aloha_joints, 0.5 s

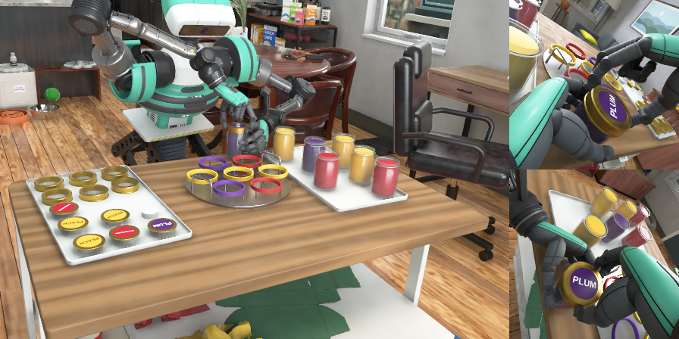R joints 167 39 -128 138 89 -40 62, 410 -21 100, 1 0 -100, 79 61 1, 59, tips 20 11 125, 22 89 126, 5 81 125, -10 43 56, -22 42 51. L joints 41 64 -51 138 57 -12 80, 407 -16 56, -18 -95 -23, -98 19 -2, 78, tips 15 0 124, 21 -93 125, 4 -92 125, -12 -93 122, -27 -92 108. Torso joints 120. Base. Camera 1612 -966 580, -70 60 -37, 63 77 6
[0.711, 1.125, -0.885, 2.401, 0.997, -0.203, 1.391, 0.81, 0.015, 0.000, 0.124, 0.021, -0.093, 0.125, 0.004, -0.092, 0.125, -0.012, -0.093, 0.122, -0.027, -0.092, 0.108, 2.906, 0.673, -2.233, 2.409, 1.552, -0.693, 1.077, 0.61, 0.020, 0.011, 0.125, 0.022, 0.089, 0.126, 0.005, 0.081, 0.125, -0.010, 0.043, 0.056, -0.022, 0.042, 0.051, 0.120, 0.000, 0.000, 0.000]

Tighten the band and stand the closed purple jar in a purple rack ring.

[0.710, 1.124, -0.886, 2.400, 0.995, -0.202, 1.391, 0.87, 0.015, 0.002, 0.125, 0.021, -0.096, 0.126, 0.004, -0.095, 0.125, -0.013, -0.096, 0.122, -0.028, -0.097, 0.106, 2.829, 0.775, -2.016, 2.345, 1.709, -0.889, 0.926, 0.46, 0.017, 0.033, 0.122, 0.021, 0.072, 0.125, 0.005, 0.076, 0.124, -0.011, 0.043, 0.056, -0.022, 0.042, 0.051, 0.120, 0.000, 0.000, 0.000]
